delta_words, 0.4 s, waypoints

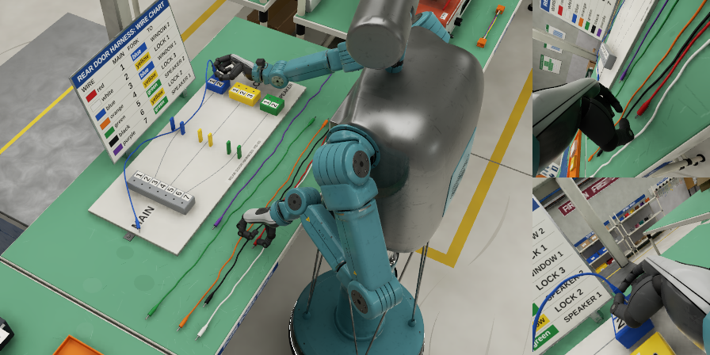R -181 1384 1597, -92 21 -33, -34 -2 94, 0, tips 18 36 106, 19 55 109, 7 45 63. L -45 1411 959, -20 93 -30, 89 4 -46, 6, tips 18 -32 106, 18 -62 108, 6 -44 74. Base. Camera 1443, -1 77 64, 100 1 0

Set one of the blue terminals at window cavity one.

R right 4 down 8 away 2 tipaway 0t501520487i504481486m500500501 L left 1 close 1t500500500m500500500 B499500500
